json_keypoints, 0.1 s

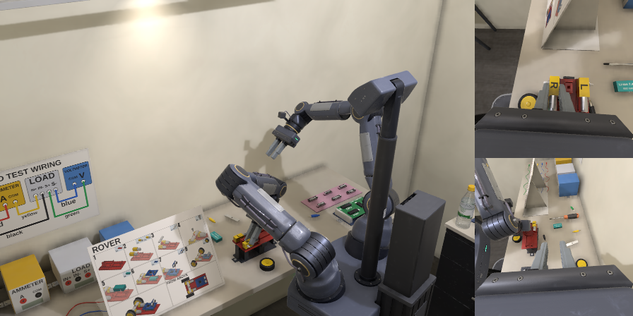R 531 -136 318, 14 75 -64, 98 -18 0, 23. L 404 125 96, 1 61 -79, 98 -17 -12, 18. Base. Camera -617 1182 1232, 63 -62 -47, -70 -71 -1
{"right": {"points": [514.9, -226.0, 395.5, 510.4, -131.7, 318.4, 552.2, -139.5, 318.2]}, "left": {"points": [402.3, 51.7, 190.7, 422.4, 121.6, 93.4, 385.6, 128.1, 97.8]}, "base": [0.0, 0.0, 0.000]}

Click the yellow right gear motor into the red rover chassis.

{"right": {"points": [514.8, -226.0, 395.6, 510.3, -131.8, 318.4, 552.2, -139.5, 318.3]}, "left": {"points": [404.5, 51.7, 188.5, 415.7, 122.6, 91.9, 396.2, 126.2, 94.3]}}
